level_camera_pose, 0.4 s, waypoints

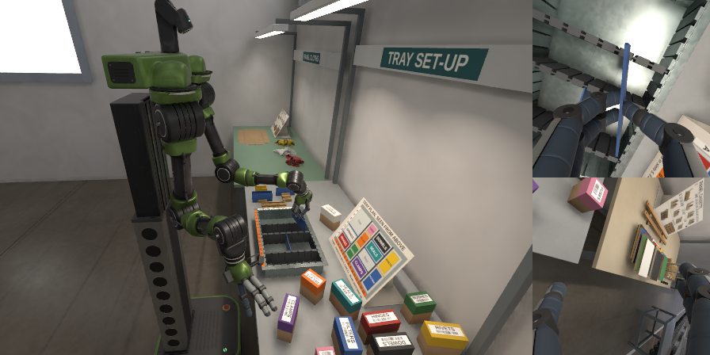R -8 656 485, 49 63 -60, 40 -77 -49, 126, tips 0 -75 146, 12 74 147, -12 74 147. L 189 783 1125, -10 99 7, 91 6 41, 0, tips 0 7 144, 12 -6 146, -12 -6 146. Base. Camera 1791, 1 45 89, 100 -2 0
R498664371549563440540423451126t500500500i500500500m500500500 L547696531490599507591506541000t500500500i500500500m500500500 B500500500

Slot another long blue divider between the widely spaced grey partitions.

L549698506489599508599510513000t500478487i500518490m500521489
